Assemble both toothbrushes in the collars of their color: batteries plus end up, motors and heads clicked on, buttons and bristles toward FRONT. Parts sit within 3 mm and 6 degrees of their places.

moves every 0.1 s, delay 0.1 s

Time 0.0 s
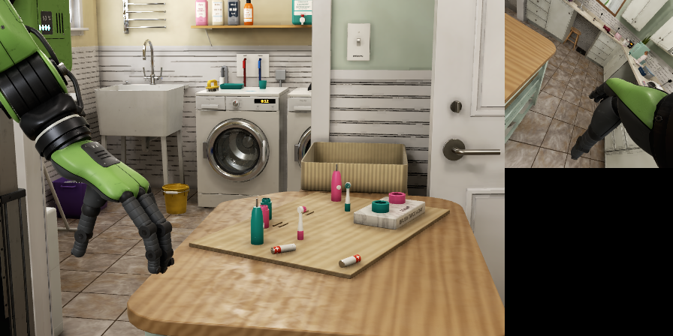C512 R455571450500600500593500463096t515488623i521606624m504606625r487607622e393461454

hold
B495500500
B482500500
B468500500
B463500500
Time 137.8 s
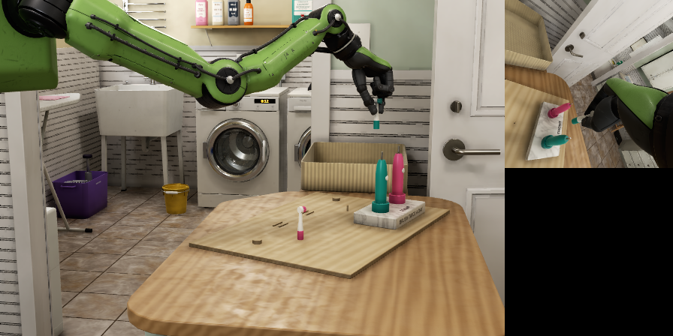C512 R565550636518596480587495550000t515537625i516556626m506544568r490541560e480533597

R504519481501507500500
R502515489501504500500
R500509496500502500500
hold
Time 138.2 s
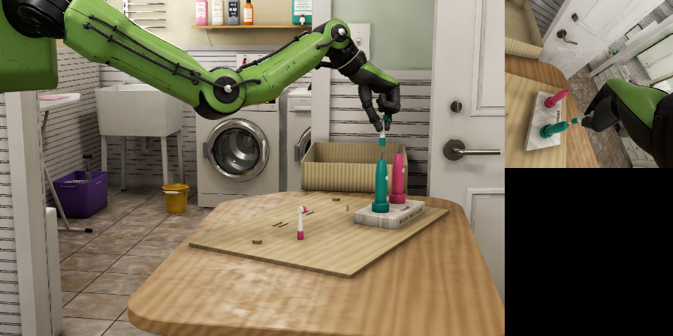C512 R567557627515597479591495541000t515537625i516556626m506544568r490541560e479537591

hold
hold
hold
R499501500499498499500
R499502501497496498500
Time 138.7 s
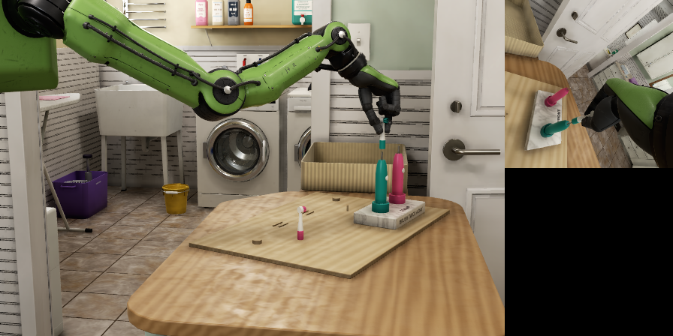C512 R567558627515597479591495541000t515537625i516556626m506544568r490541560e479537591

R499503501498497499500
R499503501
R499503501
R500503501
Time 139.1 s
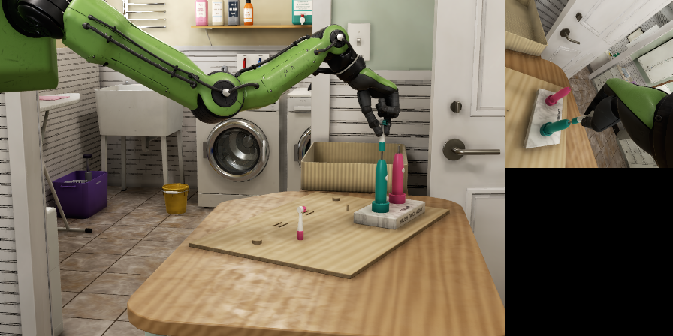C512 R567560627517596477590495544000t515537625i516556626m506544568r490541560e478538590

R500503500
R500503500
hold
R500501500
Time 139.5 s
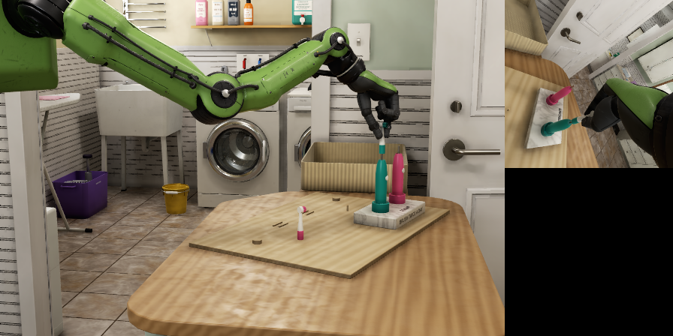C512 R567561627517596477590494544000t515537625i516556626m506544568r490541560e478539590

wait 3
Rm500500502
hold
hold
Rm500500502
hold
hold
Rm500500502
hold
hold
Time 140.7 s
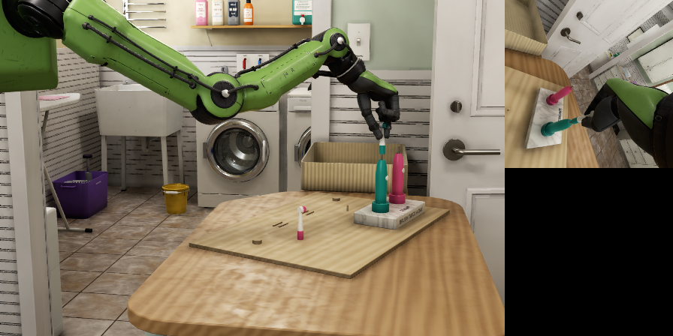C512 R567561627517596477590494544000t515537625i516556626m506544573r490541560e478539590

R500502500
R500504501
R500505500
R500506500500500500500
R500508500
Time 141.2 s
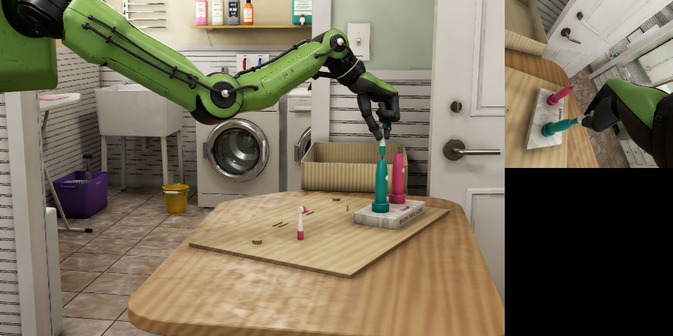C512 R567562627517596478589494544000t515537625i516556626m506544573r490541560e478539590

R500510499
R500511499
R501510499
R501512499m499500502
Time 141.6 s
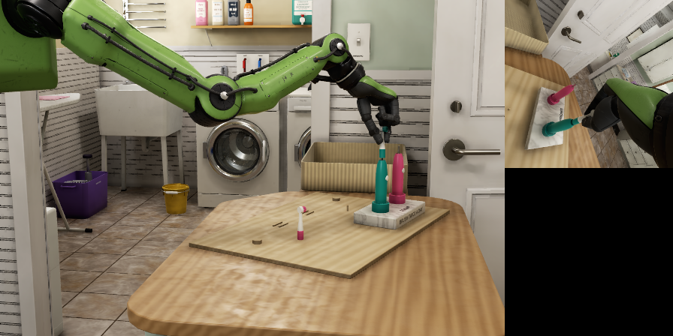C512 R567564627518596478589494544000t515538625i516556626m506544573r490541560e477540590

R501514499t501503499m499500502
R501517499
R501517498
R501515498m500501502
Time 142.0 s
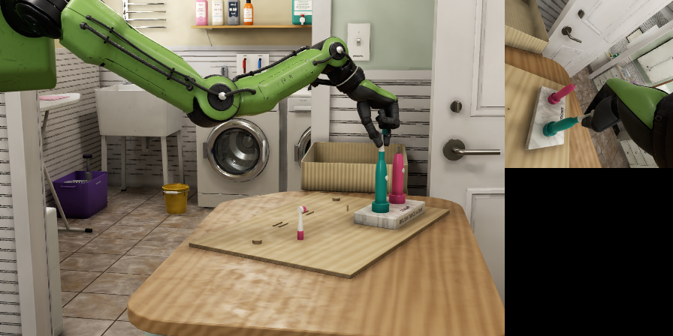C512 R567565627519596478589493544000t515537625i516555626m505544571r490541560e477540590

R500515498
hold
hold
R500511499
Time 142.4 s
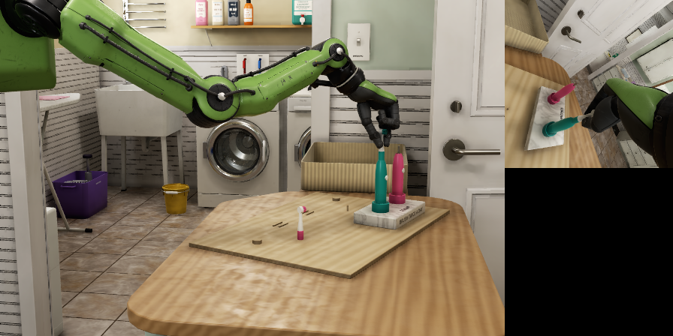C512 R567566627519596478589492544000t515537625i516554625m505545569r490541560e477540590

R500508500
R500504500
R499502500
R499501500m500500502
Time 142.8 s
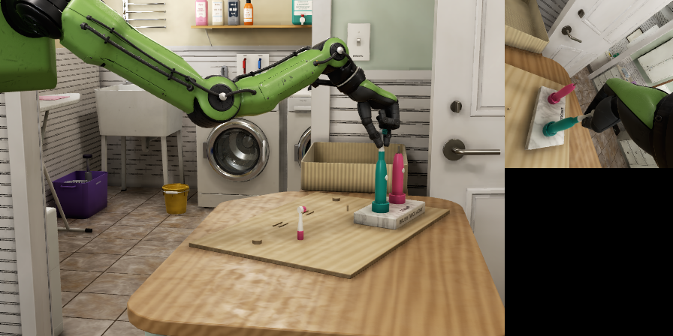C512 R567565627518596478589493544000t515537624i516555625m505545570r490541560e477540590

hold
R500501500m500500502
hold
hold
R500500501t500502500i500498500m500500501
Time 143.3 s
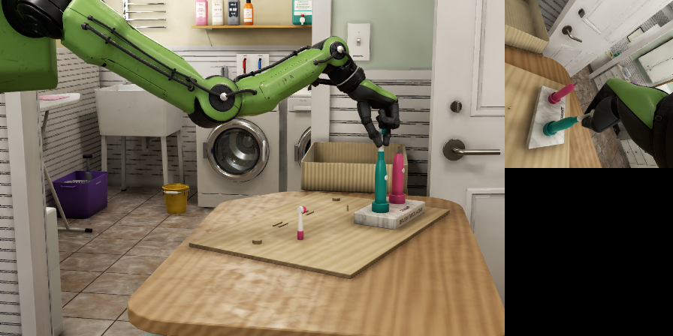C512 R567565627518596478589494544000t515537624i516555626m505544571r490541560e477540590

R499498502t499500500i500499500m500501500
R499497502t500498500i500501500
R500496501t501497500i500503500
R500496500t500495500i499505500
R500495500t500490500i499511500m500499501r500499502
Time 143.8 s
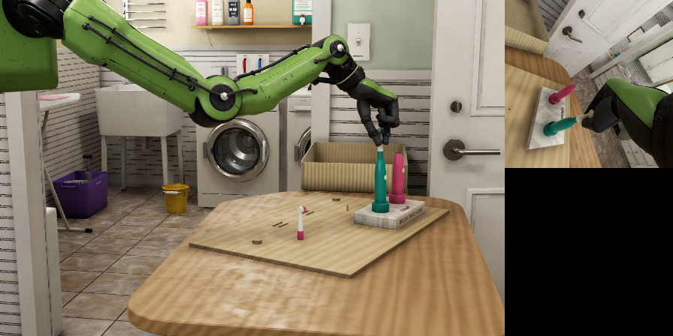C512 R567564627517596478589494544000t515536625i516555626m505545571r490541560e477540590

R500494500t500492500i499510500m500499502r500499504
R500491500m501498502r500499505
R500488500m501499501
R500485500m500499501r500500502
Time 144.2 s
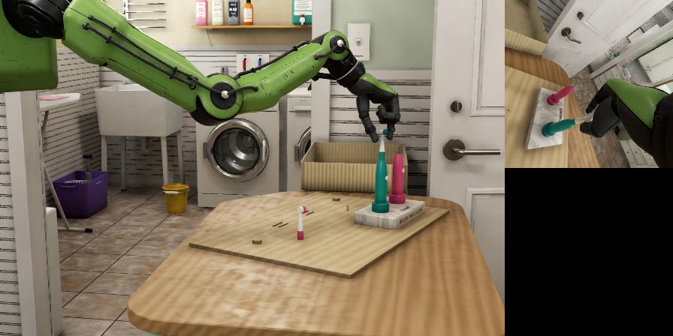C512 R567562627517596478589494544013t515527625i515566626m506544573r490540564e478539590

R500484500m500500501r500500501
R500484500
R500487500
R500490500
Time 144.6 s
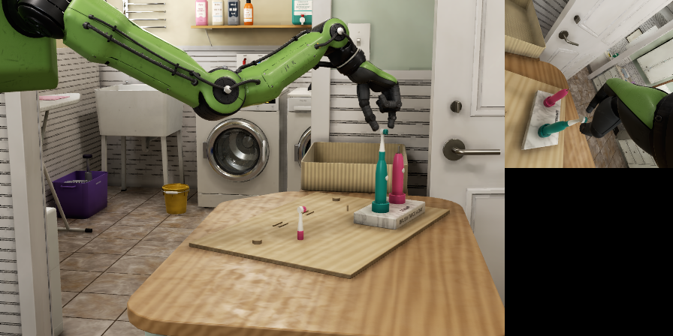C512 R567555627517596478589494544014t515526625i515567626m506544574r490540566e479536591

hold
hold
hold
hold
hold
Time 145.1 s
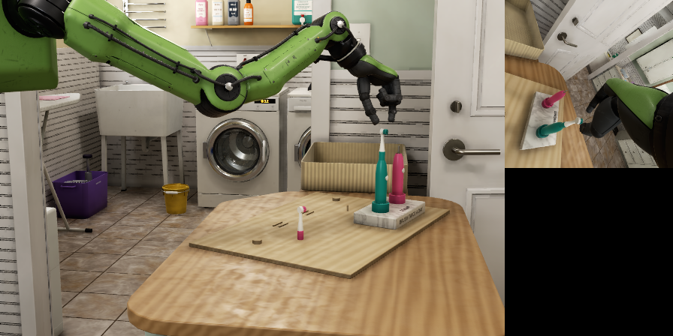C512 R567553627517596477590494544014t515526625i515567626m506544574r490540566e480535591

hold
R498493499
R496487498501501499500
R490490493501502497500
R482501487501503496500
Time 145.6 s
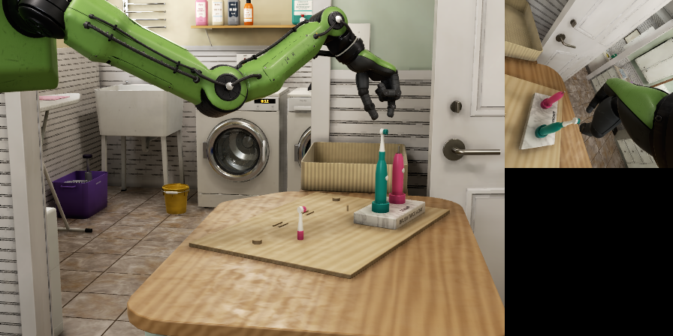C512 R566549627518596478590493543014t515526625i515567626m506544574r490540566e480535591

R473512481501504496500
R467521477501505497500
R464527475501505498500
R464530475501504498500
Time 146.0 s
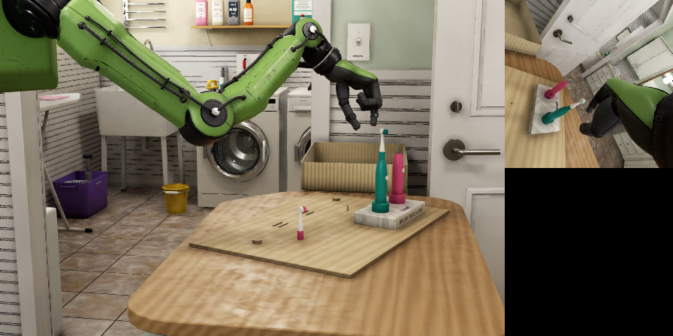C512 R554555619523595478592487537014t515526625i515567626m506544574r490540566e474547581

R465532476500504498500
R466532476501503499500
R466531476501503500500
R466531477501503500500
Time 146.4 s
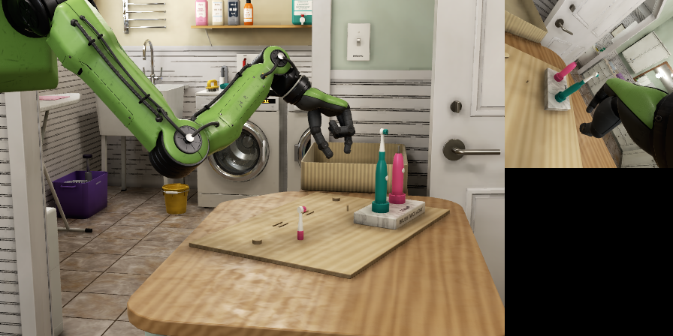C512 R538569608524594478593484532014t515526625i515567626m506544574r490540566e462558563

R468530478502502500500
R471528480502501501500
R477525484502501501500
R483522488502501502500
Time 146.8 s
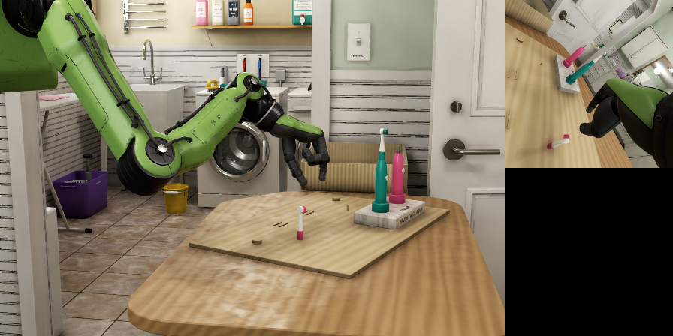C512 R525581600524595480594483530014t515526625i515567626m506544574r490540566e451562546

R488518492
R493513495501500501500
R496507498
hold
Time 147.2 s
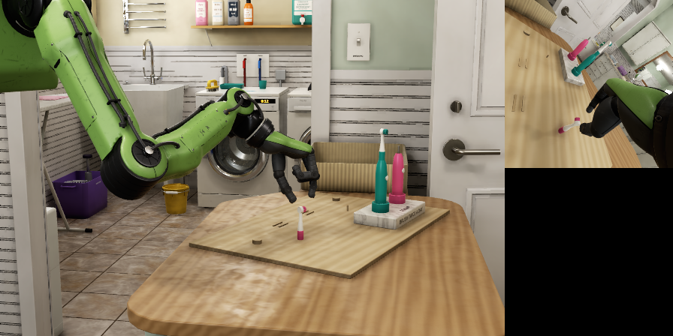C512 R520588596522596482594484529014t515526625i515567626m506544574r490540566e446562538

R500500501
hold
hold
R500500500
hold
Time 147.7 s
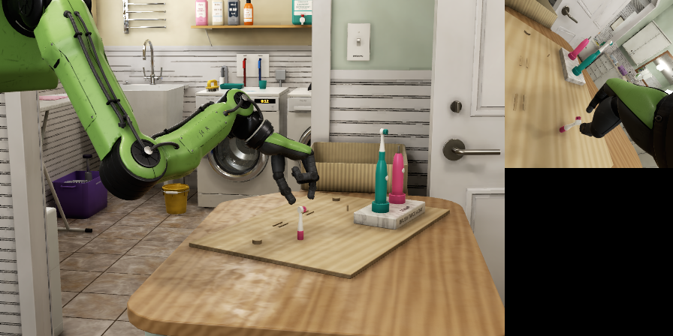C512 R520588596522596482594484529014t515526625i515567626m506544574r490540566e445562538

hold
R500507500501499500500
R500514500501497500500
R500520500500495500500
R499521500500495500500
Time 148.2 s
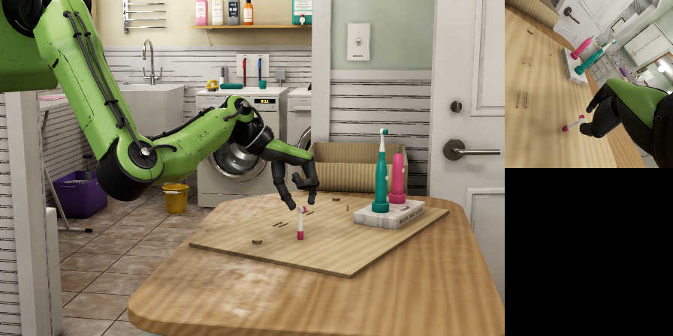C512 R521592596523596483594483531014t515526625i515567626m506544574r490540566e444562537

R499518500501496500500
R499513500500497500500
R500508500500498500500
R500503500
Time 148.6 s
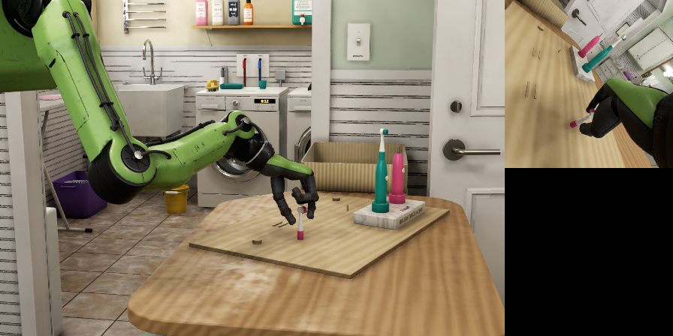C512 R520599596523596484592484536014t515526625i515567626m506544574r490540566e441563536

hold
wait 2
Rt500506500i500494500
hold
Rt500506500i500493500
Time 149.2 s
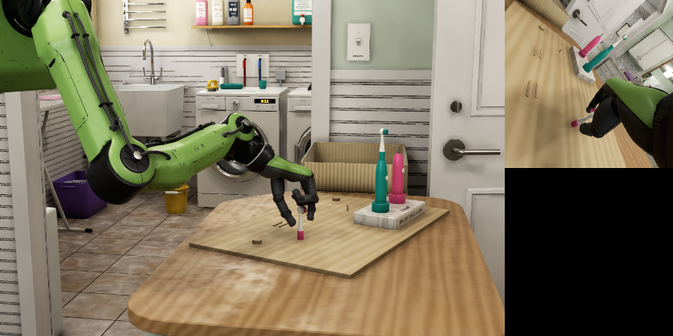C512 R520599596524596485592483537013t515527625i515566626m506544574r490540566e441563536

Rt500505500i501493500
Rt500505500i501493500
Rt500505500i501493500
Rt500502499i501494499
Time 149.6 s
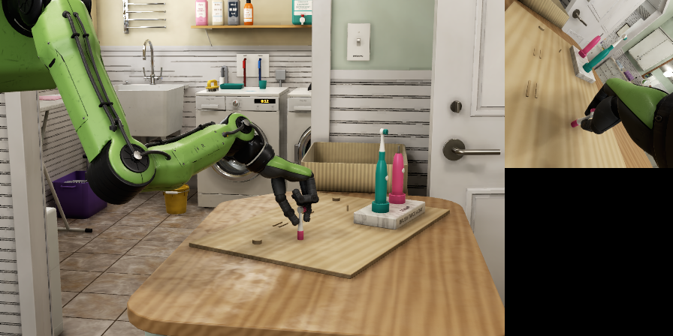C512 R520599596524596485592483537001t515534625i516557626m506544574r490540566e441563536

Rt501506498i501494498m500500499r500500499
Rt501507497i501494497m500500497r500500497
Rt501508498i500497499
Rt501506498i500498499m500500497r500500497
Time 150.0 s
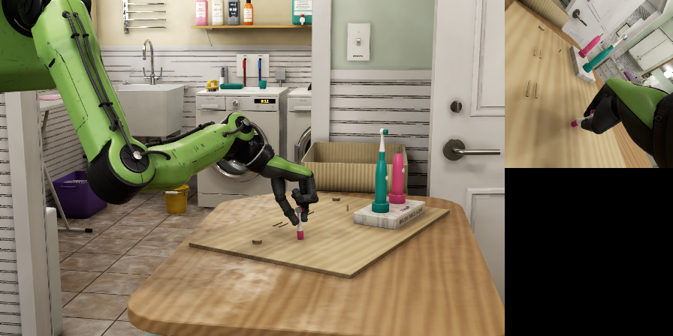C512 R520599596524596485592483537000t515534625i517553625m506544573r490540565e441563536

Rm500500497r500501498
hold
R500495500m500500497r500501498
R500487500499501499500
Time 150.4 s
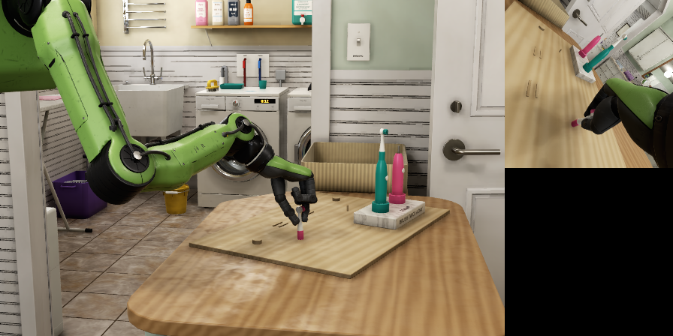C512 R520599596524596485592483537000t515535624i516554625m506544569r490541561e441563536

R502481497499504499500
R506480491499509500500
R510482484498514502500
R513483477498517502500
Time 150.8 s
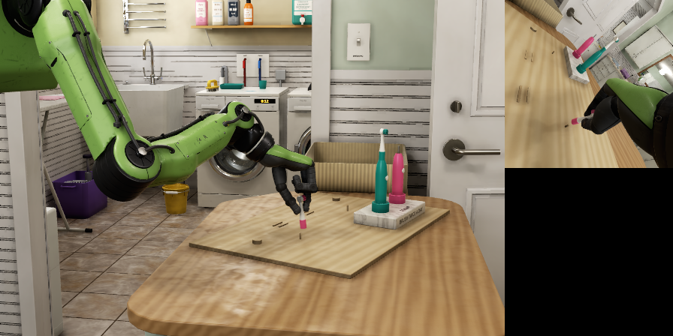C512 R521593594523596482594483531000t515535624i516554625m506544567r490541560e444561536

R515484473497518501500
R517485470496519501500
R517487468496519501500
R516487468496518500500
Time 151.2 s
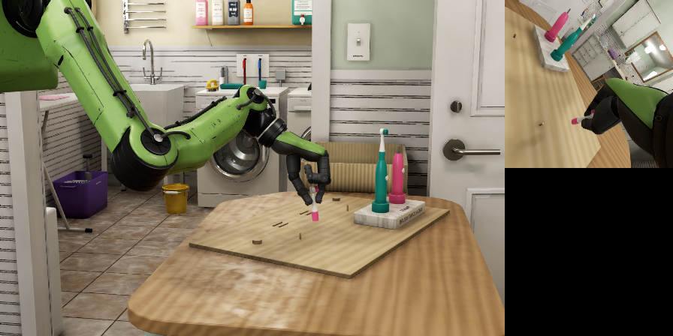C512 R527586583515595473599486506000t515535624i516554625m506544567r490541560e452557536

R516487467496518500500
R515487467496519500500
R515487467496519500500
R514487466496518500500
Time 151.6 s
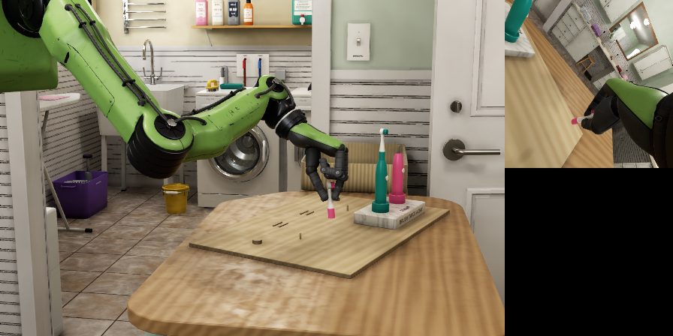C512 R533581569506594466597487479000t515535624i516554625m506544567r490541560e458551535

R513488467497518500500
R512488469497517500500
R510489473497514500500
R508491478498511499500
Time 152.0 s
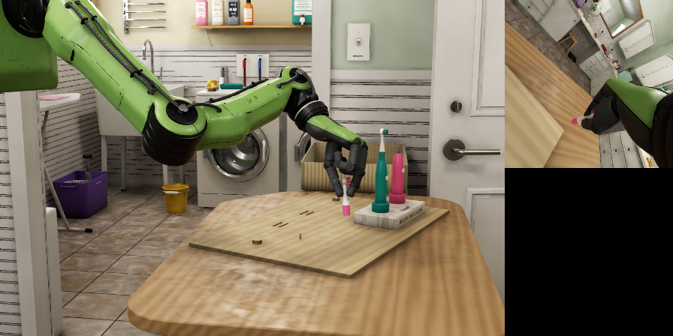C512 R538576555495592462588486455000t515535624i516554625m506544567r490541560e464546535

R504494485499508499500t501506499
R501497493
hold
R500499500
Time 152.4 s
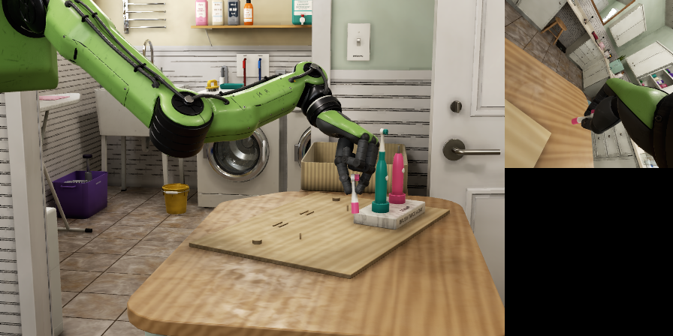C512 R540573548491592461582484445000t515536624i516554625m506544567r490541560e466543535

hold
B500500505
B500500519
B500500538
